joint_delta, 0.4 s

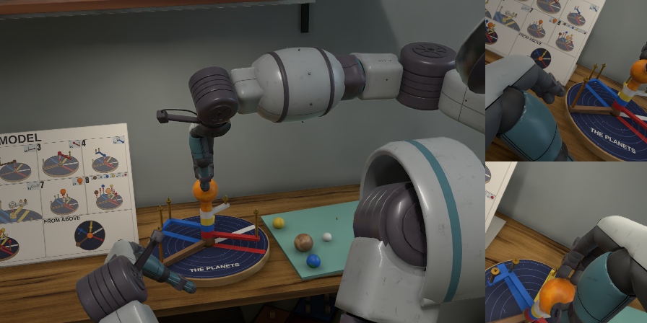R joints 133 -18 -89 80 63 -98 102, 620 420 194, 0 1 -100, 99 -11 0, 36, tips 22 30 153, 33 86 154, 9 87 155. L joints 5 24 65 132 82 -75 33, 415 535 102, 47 -63 -62, -82 -57 -6, 119, tips 21 14 152, 30 -130 154, 6 -130 154. Torso joints 335. Base. Camera -573 572 757, 90 -18 -40, -20 -98 -2

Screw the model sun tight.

R492599507578531762102502t500499500i501501501m500500500 L501501502500501499502500t500500500 T498 B500500500
